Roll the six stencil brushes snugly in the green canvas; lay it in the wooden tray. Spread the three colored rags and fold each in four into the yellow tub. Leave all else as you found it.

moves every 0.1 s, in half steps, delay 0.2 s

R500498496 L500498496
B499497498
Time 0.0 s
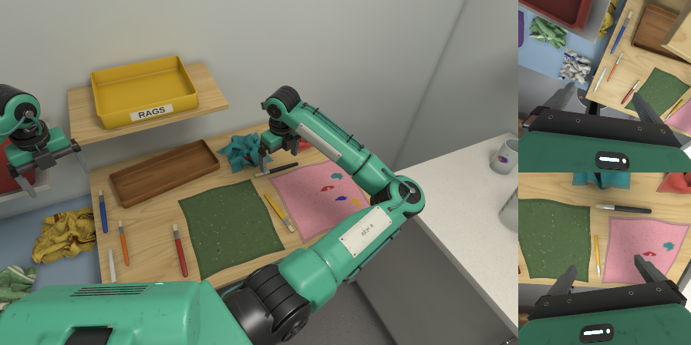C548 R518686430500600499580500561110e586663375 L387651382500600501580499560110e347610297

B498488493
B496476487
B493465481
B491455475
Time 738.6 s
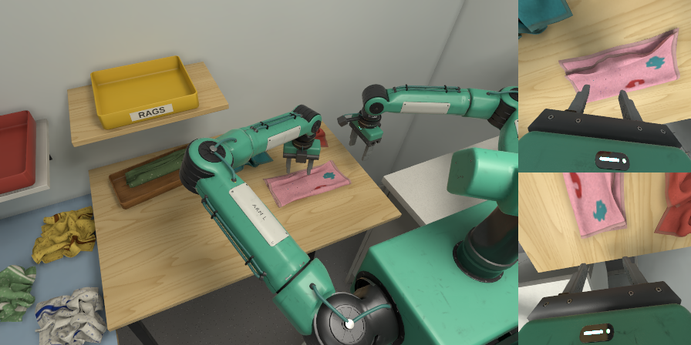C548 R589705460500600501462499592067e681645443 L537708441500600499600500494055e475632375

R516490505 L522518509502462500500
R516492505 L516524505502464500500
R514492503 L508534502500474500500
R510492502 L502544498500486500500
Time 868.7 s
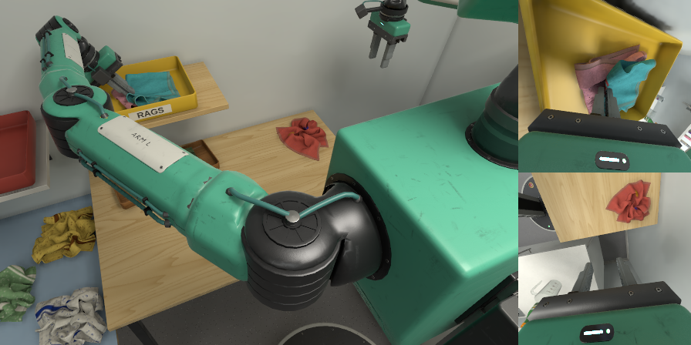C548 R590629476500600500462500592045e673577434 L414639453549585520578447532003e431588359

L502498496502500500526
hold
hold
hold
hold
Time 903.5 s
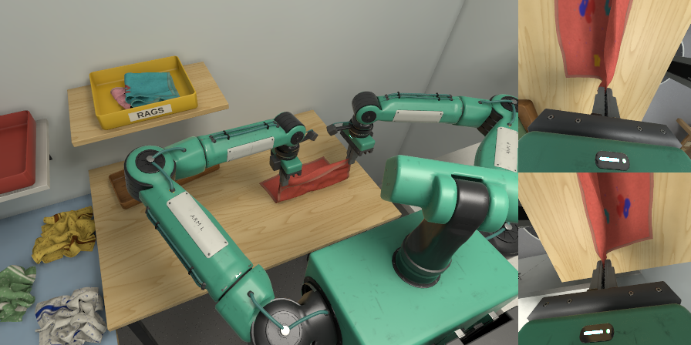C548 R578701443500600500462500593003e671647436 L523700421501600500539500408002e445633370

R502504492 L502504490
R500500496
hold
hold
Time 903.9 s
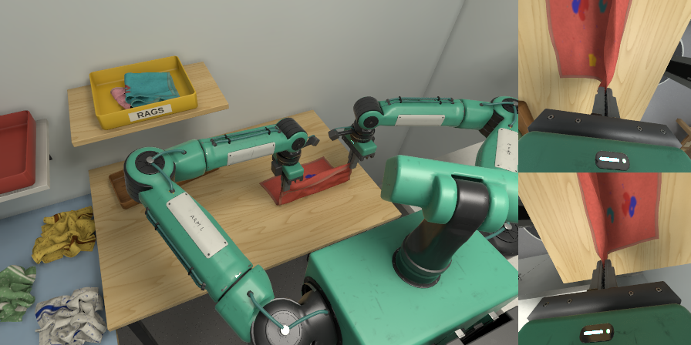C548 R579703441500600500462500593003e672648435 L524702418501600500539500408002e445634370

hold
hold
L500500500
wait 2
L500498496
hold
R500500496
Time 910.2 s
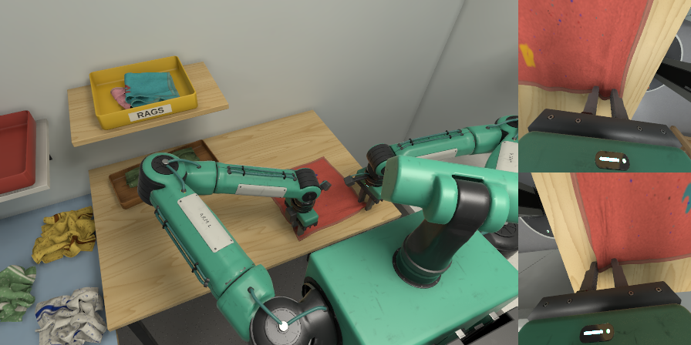C548 R591728420500600500455500589026e682660430 L534727397500600500545501411022e448644375

hold
R500500494500500500522 L500500496500500500518
R504500490 L502500492
R505500488 L503500488
R505500488 L503500488
R503500488 L502500490
hold
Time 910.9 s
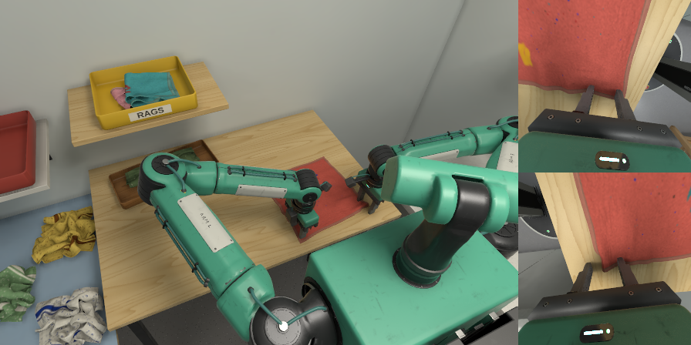C548 R592728419500600500455500589048e683660429 L534727396499600500545501411040e448644375

L500500496
hold
hold
R500484498500500498497 L498488500500500500506
R498468500 L496476502
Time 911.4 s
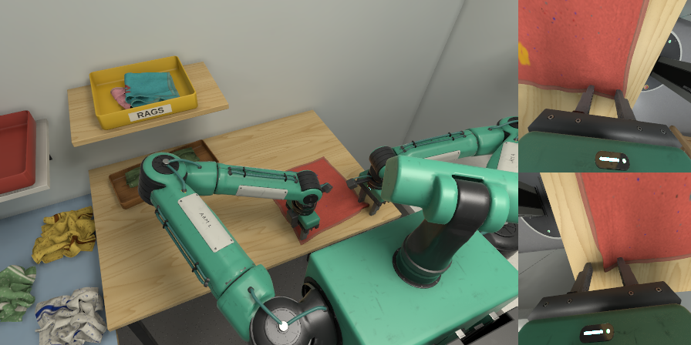C548 R593728418500600500455500589048e684660429 L534727395499600500545501411040e448644376

R492464508498500500500 L493470510
R487468519 L489470519
R480474537 L483476529500498498500
R471482552500498500500 L478482539
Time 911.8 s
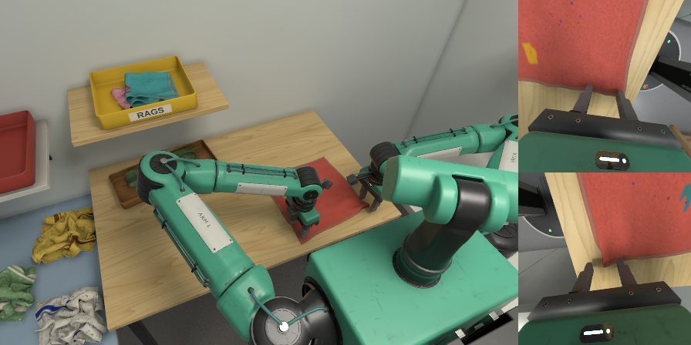C548 R592723418501600499455501589045e683658429 L534724396499600500545500411046e448642374

R467488556 L476488541500498500500
R469494556500498500500e469492518 L476492541
R473504551 L478500539e498502498
R474512547 L480508535e500502502
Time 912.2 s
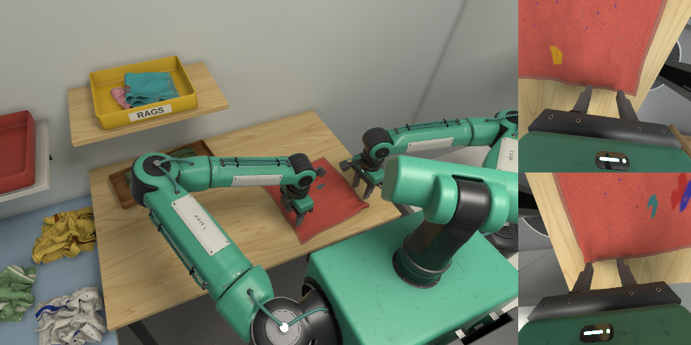C548 R587719429501600499454501589045e679656432 L530720404500600500546500411046e446641372

R476520543 L482516533
R478528537 L485526527
R482522531 L487520523
R487516519 L491514514
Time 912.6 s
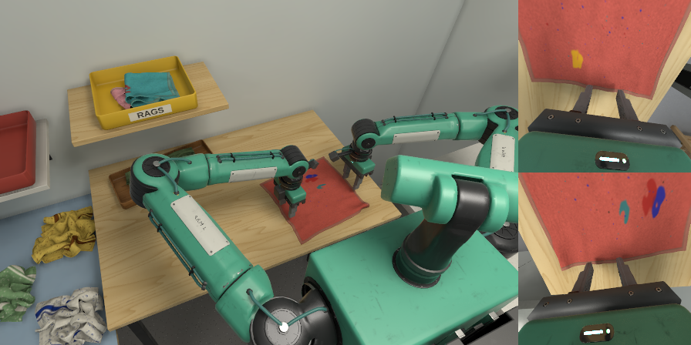C548 R581722440501600498454502589045e673656435 L525721412500600500546500411046e445642372

R494508506 L496506504
L500502500
R500498498500500498500
hold
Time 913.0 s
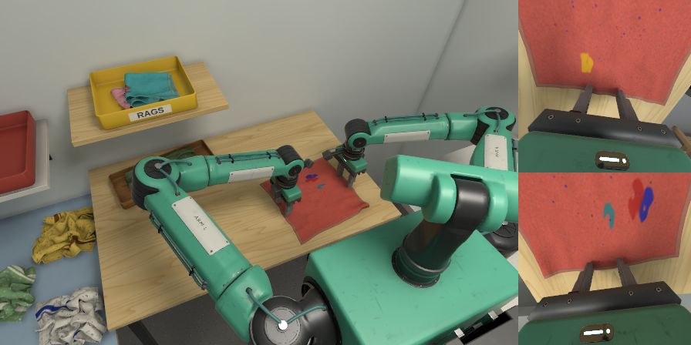C548 R578726445501600498454502589045e670658437 L523725416500600500546500411046e445644373

L498498498
hold
hold
hold
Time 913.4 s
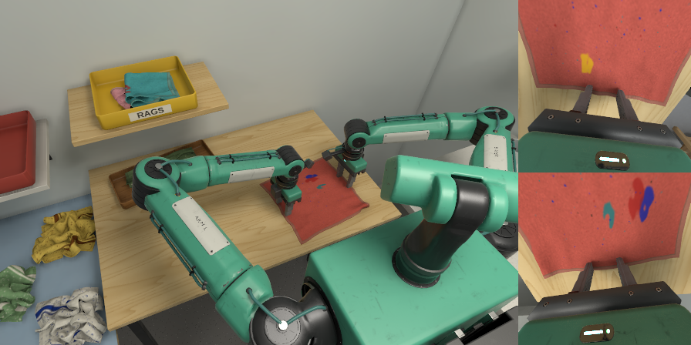C548 R578726445501600498454502589045e669658437 L523725417500600500546500411046e445645373

R498496498
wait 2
R500498496
hold
R500500498 L500500498
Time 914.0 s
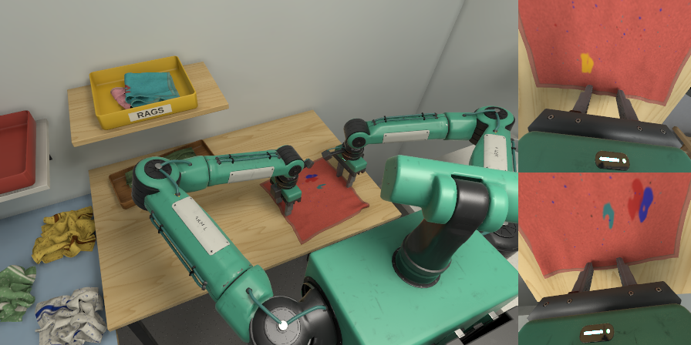C548 R578726445501600498454502589045e669657437 L523725416500600500546500411046e445645373

R500502498502500502500 L502504496
R502506498 L502508496
R502506498 L502508496500498500500
R502504498 L500506498
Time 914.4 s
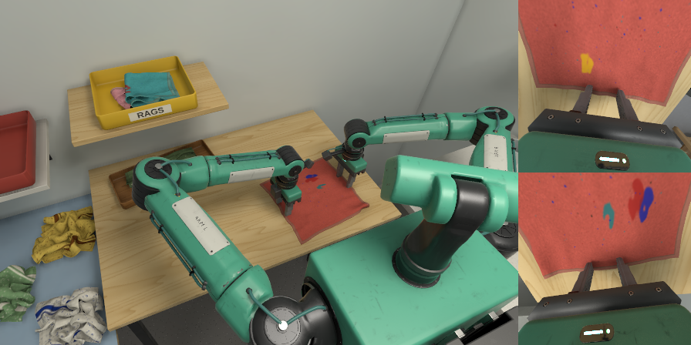C548 R578726445501600499454501589045e669658437 L524725416500600500546500411046e445645373

hold
hold
hold
R500500496 L500500496
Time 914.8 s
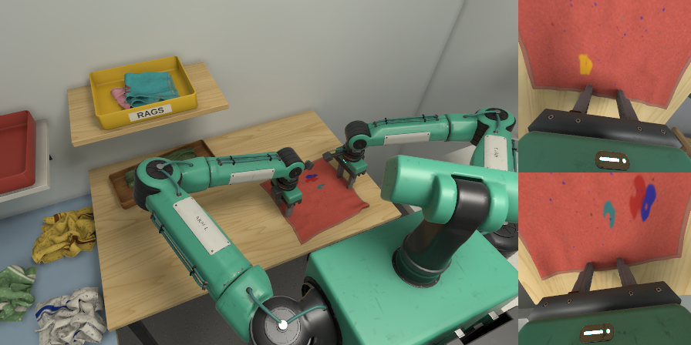C548 R579728445501600499454501589045e670658437 L524727416500600500547500412046e445646373

R500502496 L500502496
R498502498 L500502498
R498502498 L498502498
R500504498 L498504498
hold
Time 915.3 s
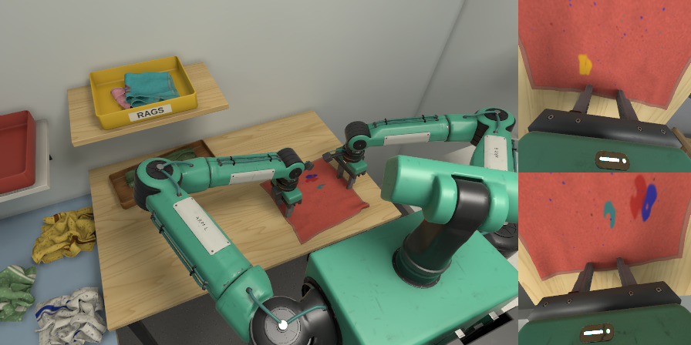C548 R579728445501600499454501589045e670658437 L524727416500600500547500412046e446646374

hold
hold
R500504498500500500497 L498504498500500500497
R500502498498500500500
R500502498498500500497 L500502498498502500497
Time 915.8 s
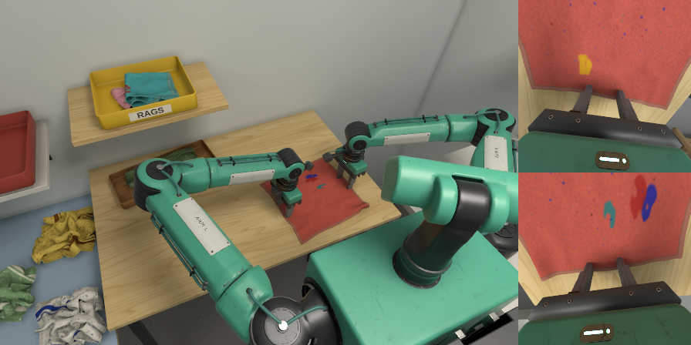C548 R579728445500600499454501589045e670659437 L524727416500600500547500412045e445646373

R500504498498500498497
L500504496500500500497
R500504496500500500497
L500502496500500500497
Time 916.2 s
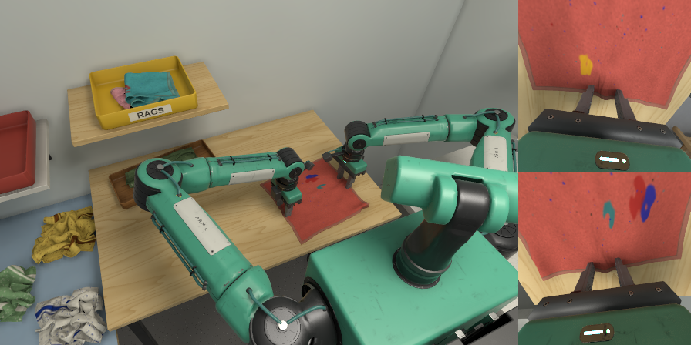C548 R578728445501600498454502589039e670659437 L524727416500600500546500411037e446646374

R500502496498500500497
L500502498500500498497
R500504498500500498497 L498504498
L498504498500500500497
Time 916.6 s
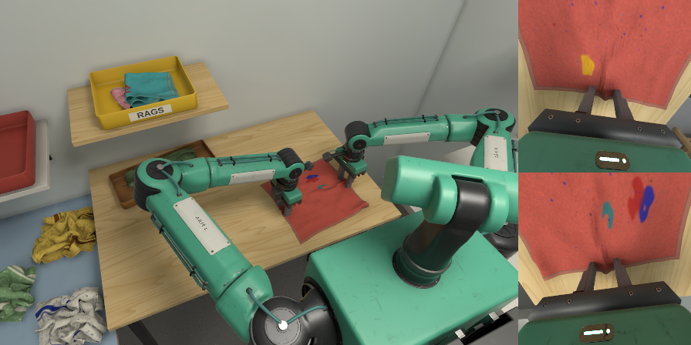C548 R578728445500600498454502589034e670659437 L524727416500600500546500411032e446646374

R500502498498500500497
L500502496498500500497
R500504498500500500497
L500504498500500500497
